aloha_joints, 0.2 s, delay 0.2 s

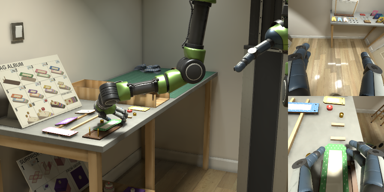R joints 26 1 81 -54 -74 -158, 311 -518 21, -67 -33 -67, -54 83 13, 56, tips 0 -37 146, 12 41 146, -12 32 147. L joints 43 3 142 57 -98 82, 490 418 395, 76 31 -57, 38 -92 1, 126, tips 0 75 145, 12 -74 147, -12 -74 147. Torso joints 696. Base. Camera 1221 942 547, -57 -78 -24, -81 59 0
[0.747, 0.047, 2.472, 0.988, -1.702, 1.429, 1.00, 0.000, 0.075, 0.145, 0.012, -0.074, 0.147, -0.012, -0.074, 0.147, 0.450, 0.015, 1.417, -0.949, -1.290, -2.753, 0.45, 0.000, -0.037, 0.146, 0.012, 0.041, 0.146, -0.012, 0.032, 0.147, 0.696, 0.000, 0.000, 0.000]

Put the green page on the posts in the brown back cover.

[0.746, 0.047, 2.472, 0.988, -1.702, 1.429, 1.00, 0.000, 0.075, 0.145, 0.012, -0.074, 0.147, -0.012, -0.074, 0.147, 0.539, -0.051, 1.490, -0.941, -1.223, -2.815, 0.33, 0.000, -0.030, 0.145, 0.012, 0.041, 0.147, -0.012, 0.019, 0.144, 0.696, 0.000, 0.000, 0.000]
